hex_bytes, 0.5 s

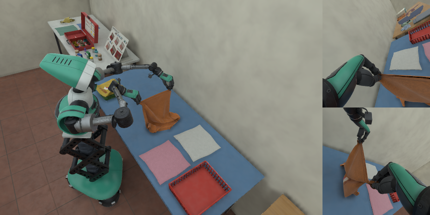R -97 1060 1130, 35 94 0, 94 -35 3, 0, tips 14 39 125, 22 50 126, 4 49 126, -12 47 121, -27 49 110. L 148 1060 1298, 32 94 -13, -85 35 39, 0, tips 17 -39 125, 22 -51 126, 8 -49 125, -13 -47 122, -27 -49 109. Base. Camera 1395, 5 70 71, 100 -7 0

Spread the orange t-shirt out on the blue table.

9156668A28188097E2FFF8008008008008008008008008008008008008008008007A09E78817E981E82EFFD800800800800800800800800800800800800800800800800800800
